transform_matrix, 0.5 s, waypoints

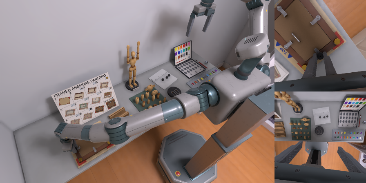R 442 -22 601, 0 0 -100, 0 -100 0, 128. L 298 908 53, 0 0 -100, -91 41 0, 22. Base. Camera -229 780 1132, 56 -33 -76, -46 -89 5
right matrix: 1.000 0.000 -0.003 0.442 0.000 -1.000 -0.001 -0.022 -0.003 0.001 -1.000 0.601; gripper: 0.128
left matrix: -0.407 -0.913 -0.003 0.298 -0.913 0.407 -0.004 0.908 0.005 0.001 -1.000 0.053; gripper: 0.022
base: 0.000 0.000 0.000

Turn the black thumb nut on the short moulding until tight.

right matrix: 1.000 0.000 -0.002 0.442 0.000 -1.000 0.000 -0.022 -0.002 0.000 -1.000 0.601
left matrix: -0.376 -0.927 -0.003 0.298 -0.927 0.376 0.001 0.908 0.000 0.003 -1.000 0.052; gripper: 0.033
base: 0.000 0.000 -0.001
